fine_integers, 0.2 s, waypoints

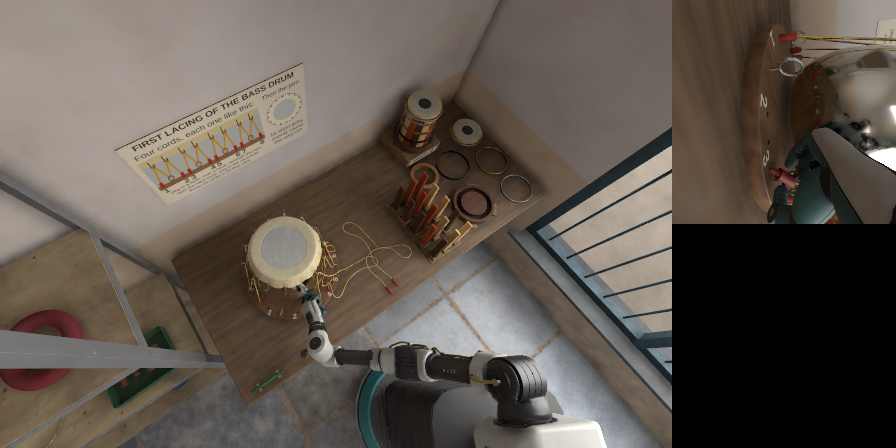R 441 -483 32, -44 -57 -69, 70 -71 14, 13, tips 17 27 106, 17 67 108, 6 43 74, -10 40 66, -21 39 60. Base. Camera 437 -241 1405, -6 -38 -92, -100 7 3
44110,-48296,3250,23970,9029,-9350,1302,1742,2723,10618,1725,6709,10753,617,4342,7445,-981,4046,6616,-2111,3933,5966,0,0,0

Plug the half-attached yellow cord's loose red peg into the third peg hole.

44122,-48274,3252,23971,9033,-9347,394,1746,3084,10625,1846,5714,10776,648,4370,7380,-998,4079,6520,-2176,3912,5900,-30,-28,2
